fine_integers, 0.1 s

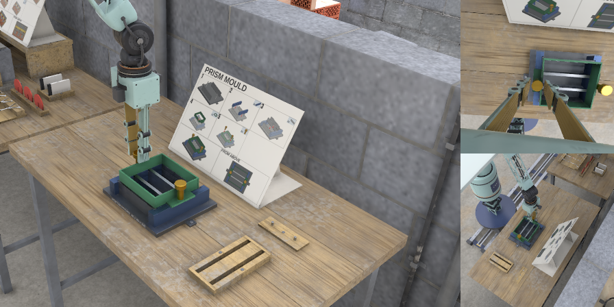R 685 -230 120, 0 0 -100, -14 -99 0, 39. Base. Camera -119 -1275 912, 64 56 -52, 68 -73 5
68497,-23022,11976,-31325,2233,6,3948,0,0,0

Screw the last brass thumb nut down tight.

68497,-23021,11993,-31326,2222,6,4259,2,7,0
